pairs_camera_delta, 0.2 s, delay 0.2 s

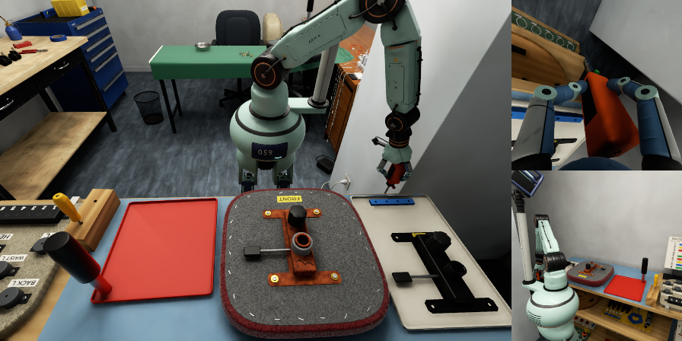R 530 12 932, 27 70 66, 96 -22 -16, 39, tips 0 -24 145, 23 12 146, -29 16 146. Base. Camera 679, 1 -73 -68

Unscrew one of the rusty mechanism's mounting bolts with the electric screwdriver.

position x=+2 y=+16 z=-18 rotation rx=-0.3 ry=+0.4 rz=+0.9 grip=-15 thumb thumb_x=+0 thumb_y=+22 thumb_z=-11 index index_x=-32 index_y=-15 index_z=-20 middle middle_x=+33 middle_y=-16 middle_z=-18 | base forward=+0 left=+0 turn_left=+0.0
